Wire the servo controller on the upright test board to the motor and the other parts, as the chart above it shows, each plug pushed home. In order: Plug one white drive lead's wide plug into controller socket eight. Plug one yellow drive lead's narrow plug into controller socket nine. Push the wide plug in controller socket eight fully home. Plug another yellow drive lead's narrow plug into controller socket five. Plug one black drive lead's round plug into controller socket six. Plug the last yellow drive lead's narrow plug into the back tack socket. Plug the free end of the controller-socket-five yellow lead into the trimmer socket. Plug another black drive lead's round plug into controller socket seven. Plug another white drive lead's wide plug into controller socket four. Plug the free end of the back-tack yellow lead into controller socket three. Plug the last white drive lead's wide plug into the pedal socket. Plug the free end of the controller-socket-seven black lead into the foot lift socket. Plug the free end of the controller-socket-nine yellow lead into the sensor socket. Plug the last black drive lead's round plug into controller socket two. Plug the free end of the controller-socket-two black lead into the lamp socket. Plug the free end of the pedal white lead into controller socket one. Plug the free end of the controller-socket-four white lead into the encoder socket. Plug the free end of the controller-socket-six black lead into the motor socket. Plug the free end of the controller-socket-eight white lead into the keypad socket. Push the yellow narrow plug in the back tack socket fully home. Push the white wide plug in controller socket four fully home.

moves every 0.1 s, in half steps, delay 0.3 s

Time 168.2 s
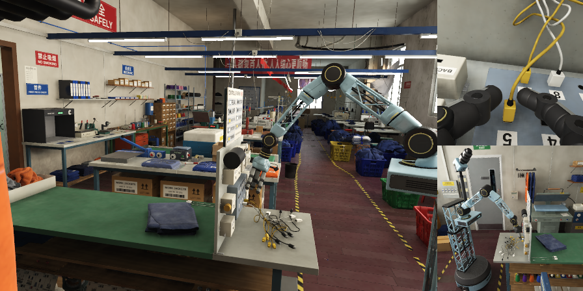C508 R553624680469595504486500401014t500479675i530624657m500517678r470624657e647471655

Rt500505500m500495500
Rt500505500m500500499
Rt500501500m500497499
Rt500507497i500496503m500486495r500497503
Rt500513494i500494505m500477490r500494505
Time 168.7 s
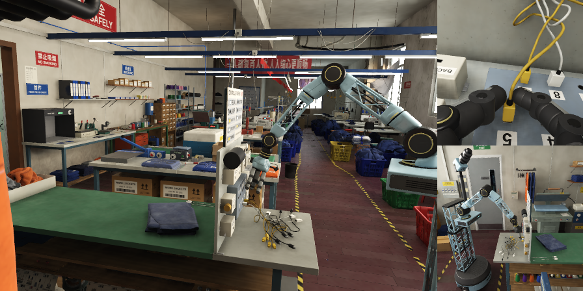C508 R553624680469595504486500401004t500484676i530624657m500512679r470624657e647471655

Rt500517492i500492506m500473486r500493506
Ri500492506m500475487r500492506
R497498499t500510496i500492506m500484493r500492506
R495496498i500492505r500492506
R490494498t500511495i500492505m500482491r500492505
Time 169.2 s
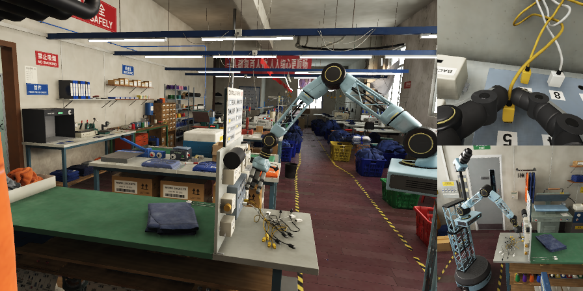C508 R553624680469595504486500401000t500486676i530619661m500509678r470619661e647471655

R486494497t500514494i500492505m500478489r500492505
R482496499t500516493i500493504m500475487r500492505
R480498500t500518491i500493504m500472485r500492505
R480498500t500520490i500493504m500469482r500491504
R484498498t500521489m500467481r500494503
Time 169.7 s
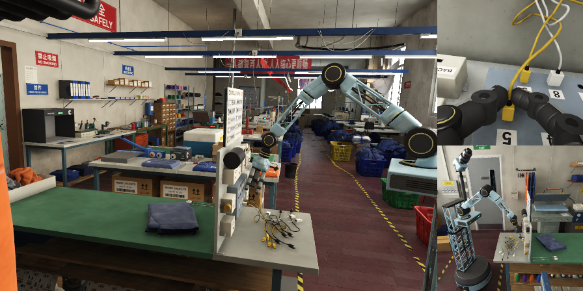C508 R553623680470595504486500401000t500486676i530607670m500509678r470607670e647471655

Ri500494503r500495502
R485496500
hold
hold
R487496499
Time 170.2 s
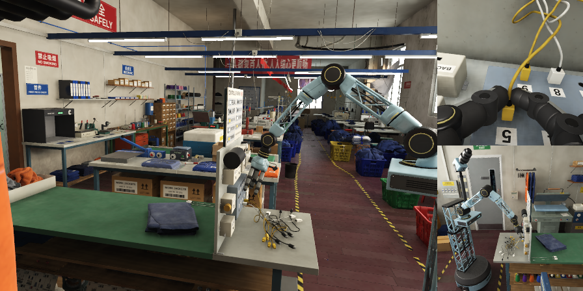C508 R552623680470595504485500401000t500487675i530597675m500509677r470596675e646471654

R490496498
Rt500514493i500508497m500477487r500507496
Rt500502498i500517491m500495496r500520489
Rt500494500i500522487m500508500r500522487
Rt500493501m500510501r500520486
Rt500493501i500513490m500510501r500513490
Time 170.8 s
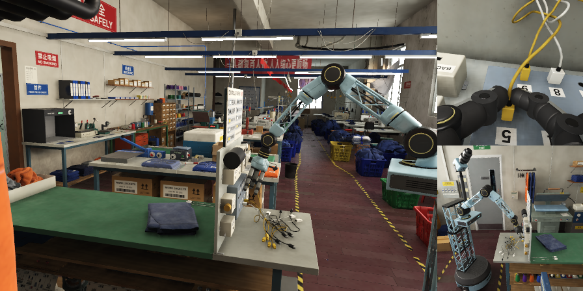C508 R552623680470595504485500401000t500486675i530600674m500509677r470599674e646471654

Rt500495501m500507501
Ri500506495m500501501
Rt500500501m500498500
Rt500501500
Rt500502500
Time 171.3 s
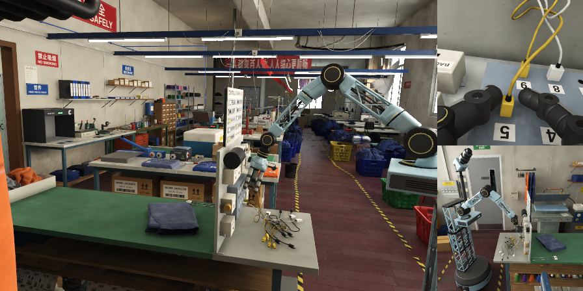C508 R550623680469595504486500401020t500478676i530623658m500521678r470625657e646471654

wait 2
R506498499t500497500m500503500
R512498497
R524494494
R534488492t500499499
R544478490t500497499m500504500
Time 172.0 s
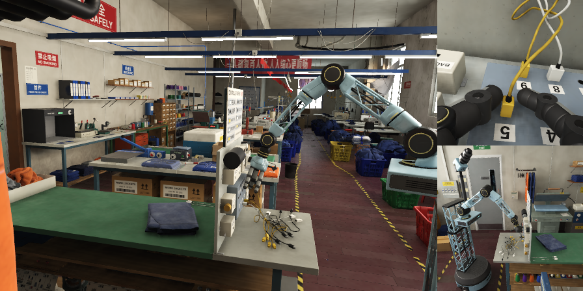C508 R551623680469595504486500401017t500479676i530625657m500519678r470625657e646471654

R552468484499500498500t500493500m500507500
R559464474499502492500t500490500m500510500
R565460463498502486500t500489500m500511500
R569458452496502480500t500488500m500511500
R570456445496504476500t500488500m500511500
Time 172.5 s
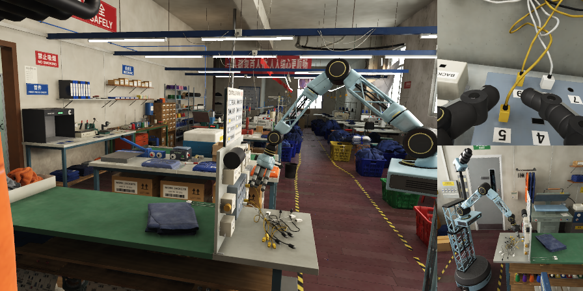C508 R560618677469595504486500401027t500474676i530625657m500524678r470625657e653463653

R571456443495504474500t500488500m500511500e517454440
R570454441495504474500t500488500m500512500e519458444
R569454444495504474500t500488500m500512500
R572454445494504472500t500487500m500512500
R571456443494504472500t500487500m500511500
